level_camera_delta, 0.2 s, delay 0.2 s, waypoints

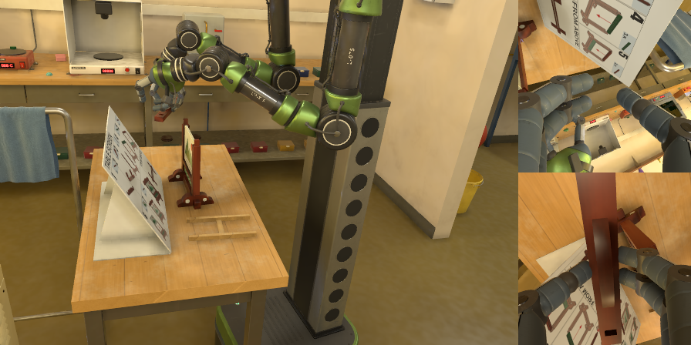R -258 466 1376, 4 100 -3, 100 -4 -7, 19, tips 0 -19 144, 12 18 146, -12 18 147. L -268 387 1169, -51 74 45, -86 -42 -29, 22, tips 0 20 145, 12 -19 146, -12 -19 146. Base. Camera 721, 4 45 89, 100 -8 0

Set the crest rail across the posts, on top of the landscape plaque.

R540494452502462501486t500526487i500479490m500477489 L500500501500500500499t500500499i500500500m500500500 B500500500
